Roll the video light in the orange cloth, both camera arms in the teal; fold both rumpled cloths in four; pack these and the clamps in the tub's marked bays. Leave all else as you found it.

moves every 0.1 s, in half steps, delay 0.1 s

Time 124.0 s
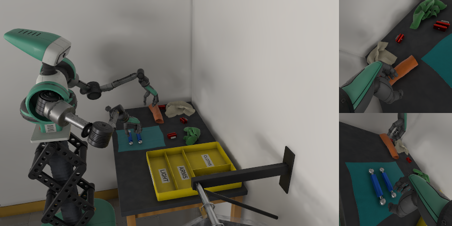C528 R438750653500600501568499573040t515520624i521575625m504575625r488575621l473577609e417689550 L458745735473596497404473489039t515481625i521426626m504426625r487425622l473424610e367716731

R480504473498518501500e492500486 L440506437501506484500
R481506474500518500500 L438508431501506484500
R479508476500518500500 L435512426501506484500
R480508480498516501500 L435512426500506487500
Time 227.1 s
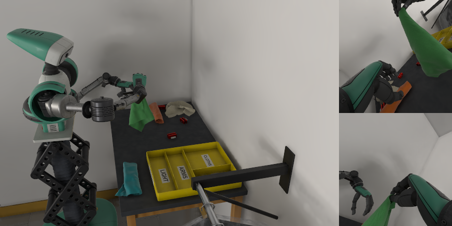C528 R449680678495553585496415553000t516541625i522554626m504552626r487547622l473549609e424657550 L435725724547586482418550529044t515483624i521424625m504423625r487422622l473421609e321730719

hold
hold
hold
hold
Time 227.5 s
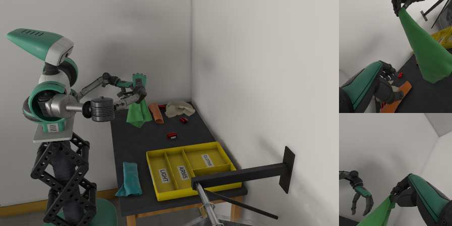C528 R449680678495553585496415553000t516541625i522554626m504552626r487547622l473549610e424657550 L435725724547586482418550529044t515483624i521424625m504423625r487422622l473421609e321730720

hold
hold
hold
hold
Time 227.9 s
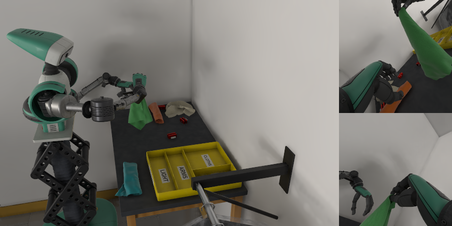C528 R449680678495553585496415553000t516541625i522554626m504552626r487547622l473549609e424657550 L435725724547586482418550529044t515483624i521424625m504423625r487422622l473421609e321730720

hold
hold
hold
hold
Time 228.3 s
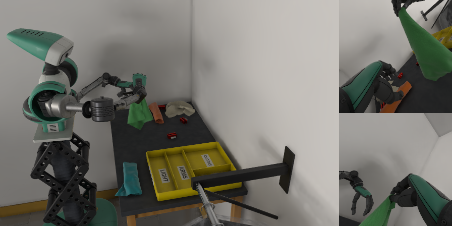C528 R449680678495553585496415553000t516541625i522554626m504552626r487547622l473549609e424657550 L435725724547586482418550529044t515483624i521424625m504423625r487422622l473421609e321730720

hold
hold
hold
hold
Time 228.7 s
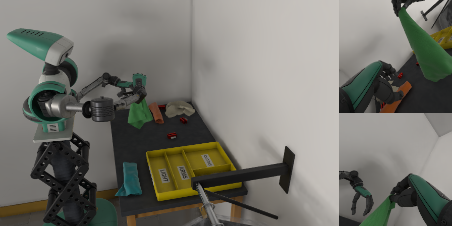C528 R449680678495553585496415553000t516541625i522554626m504552626r487547622l473549610e424657550 L435725724547586482418550529044t515483624i521424625m504423625r487422622l473421609e321730720

hold
hold
hold
hold
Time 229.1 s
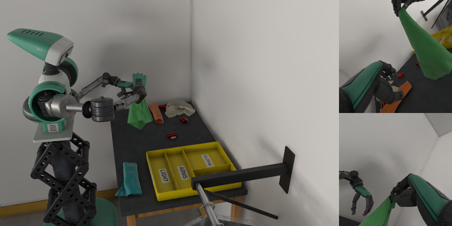C528 R449680678495553585496415553000t516541625i522554626m504552626r487547622l473549610e424657550 L435725724547586482418550529044t515483624i521424625m504423625r487422622l473421609e321730720

hold
hold
hold
hold
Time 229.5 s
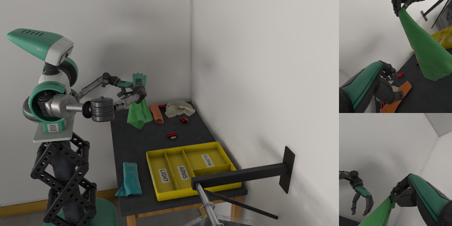C528 R449680678495553585496415553000t516541625i522554626m504552626r487547622l473549610e424657550 L435725724547586482418550529044t515483624i521424625m504423625r487422622l473421609e321730720

hold
hold
hold
hold
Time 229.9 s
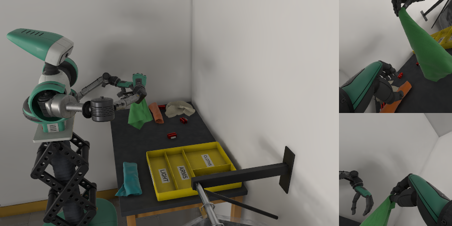C528 R449680678495553585496415553000t516541625i522554626m504552626r487547622l473549609e424657550 L435725724547586482418550529044t515483624i521424625m504423625r487422622l473421609e321730720

R497500520498494501500
R493502540496486501500
R490506557494480499500
R490512560493476498500
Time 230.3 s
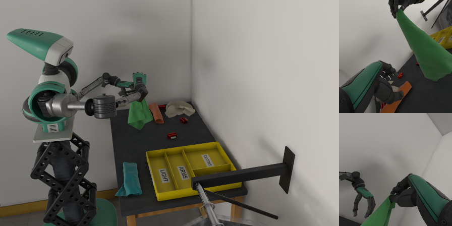C528 R448680683489554583493416554000t516541625i522554626m504552626r487547622l473549609e426656554 L435725723547586482418550529044t515483624i521424625m504423625r487422622l473421609e321730720

R490516553492474499500
R492518539492474499500
R496522521492478499500e507488560
R498528504490482497500e502486543
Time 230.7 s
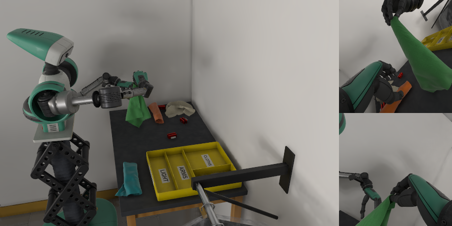C528 R445684692475559577482419556000t516541625i522554626m504552626r487547622l473549609e429653570 L435725724547586482418550529044t515483624i521424625m504423625r487422622l473421609e321730720

R498536487489488496500e502494519
R500546473489492496500e501502502
R501556462489494496500
R504560455489494496500
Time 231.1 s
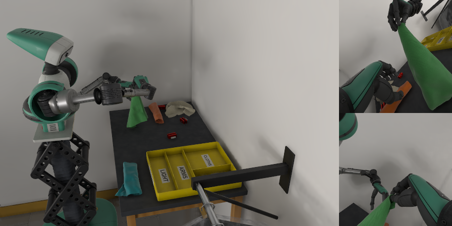C528 R445692689471565570475424560000t515541625i522554626m504552626r487547622l473549609e430652575 L435725724547586482418550529044t515483624i521424625m504423625r487422622l473421609e321730719

R502560453489494496500
R502558456488494494500
R502556459488496494500
R502552459488498494500
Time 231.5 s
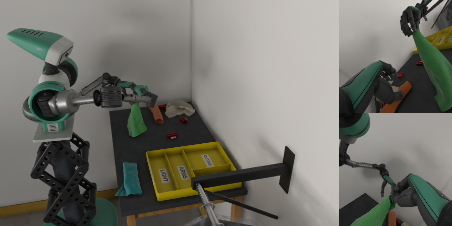C528 R445705680471571564470430565000t515541625i522554626m504552626r487547622l473549609e430654572 L435725724547586482418550529044t515483624i521424625m504423625r487422622l473421609e321730719

R500550460486500495500
R500548460485500494500e499512478
R502548459487498492500e497508480
R502550456488498494500e497512480
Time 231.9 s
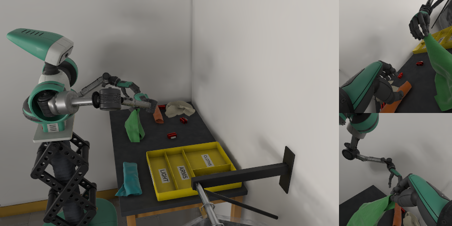C528 R446716671473578557467437571000t515541625i522554626m504552626r487547622l473549609e429655568 L435726724547586482418550529044t515483624i521424625m504423625r487422622l473421609e321730719

R503546458488498494500e496512478
R500552457486498495500e496516478
R500550457486498495500e495516476
R500548457487498492500e495514476
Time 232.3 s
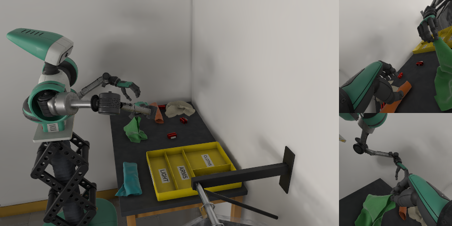C528 R446726662476583550464445575000t515541625i522554626m504552626r487547622l473549609e429658563 L435725724547586482418550529044t515483624i521424625m504423625r487422622l473421609e321730719

R502548456487500492500e495514476
R502548456485500494500e494518475
R502546456485502494500e494518475
R500546457485504494500e493514478
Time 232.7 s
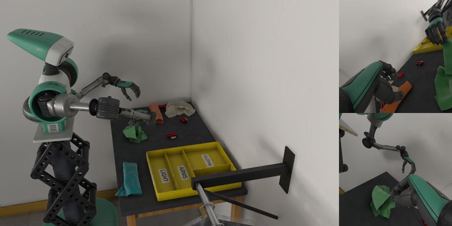C528 R447736653480589541462454580000t515541625i522554626m504552626r487547622l473549610e428661558 L435725724547586482418550529044t515483624i521424625m504423625r487422622l473421609e321730720

R500546457485504494500e493508480
R502546456485504494500e492510479
R501548454485504494500e492512479
R501546454485504494500e492510479
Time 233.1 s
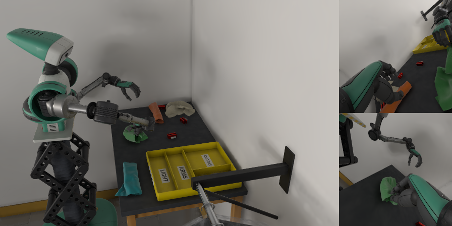C528 R447746644485593532462464585000t515541625i522554626m504552626r487547622l473549609e426664554 L435725724547586482418550529044t515483624i521424625m504423625r487422622l473421609e321730719

R502544456485504494500e490514477
R502546456485504494500e491512482
R503542458485504494500e490514480
R503536460487504492500e491512482
